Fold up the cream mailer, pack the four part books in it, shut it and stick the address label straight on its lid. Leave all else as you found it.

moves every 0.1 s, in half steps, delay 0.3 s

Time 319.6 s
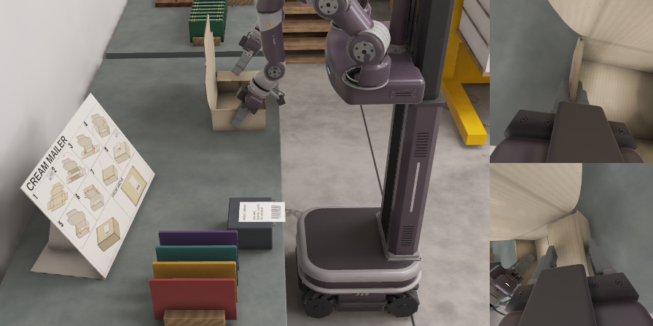C536 R483757736444574464501544590062e528647755 L482770678444583500501500600013e518654677

R502532502528500500500
R500522502518500500500
R502508502
hold
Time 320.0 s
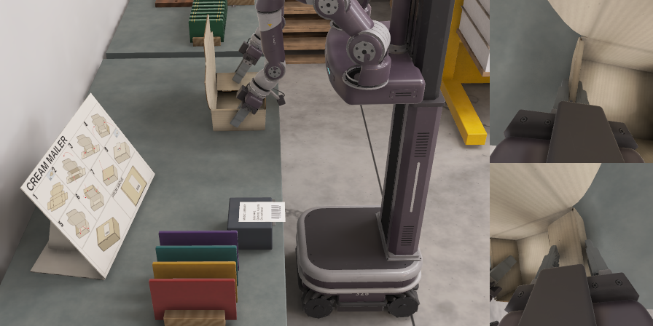C536 R483762734444581483501522598053e529648745 L482770678444583500501501600013e518654677

hold
hold
R503508506506500499495
R501516510514500499489
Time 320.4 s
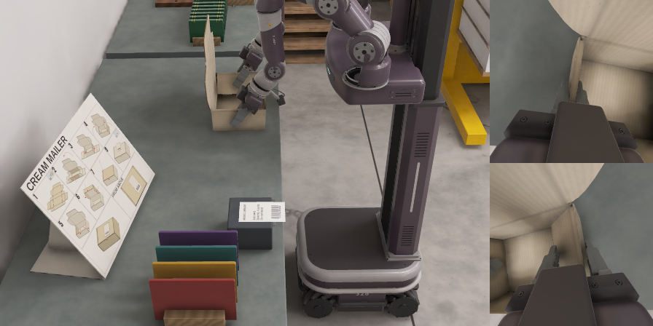C536 R483765734444582489501514599053e528650742 L482770678444583500501500600013e518653677

R501518510520498498500
R503518510522498500488
R503512516518500500500
R502508518512502499490
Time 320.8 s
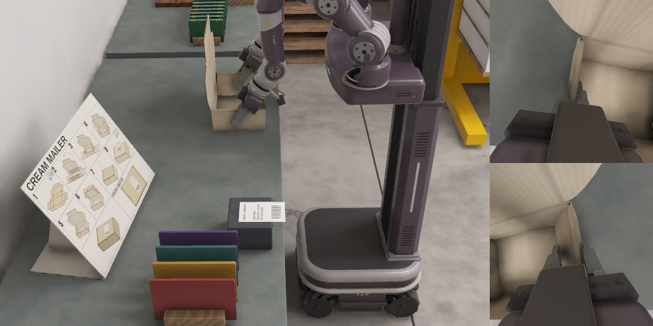C536 R483767736444583494501508600042e527651741 L482770678444583500501500600013e518653677

R501502516508502499486
R501500514508500499490
R501498512512500501490
R503498512514502499490
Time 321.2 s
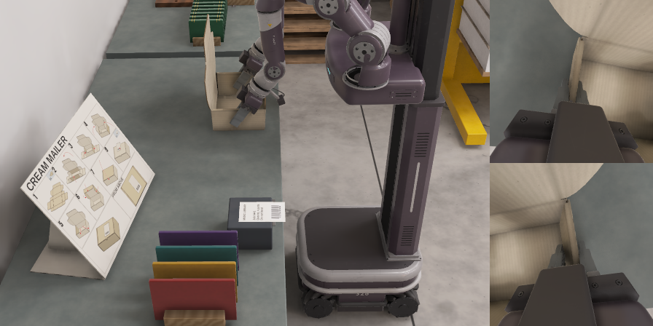C536 R483769738444583502501499600029e526653739 L482770678444583501502500600013e518654677

R503498512514502499500
hold
hold
R502502502506502499513
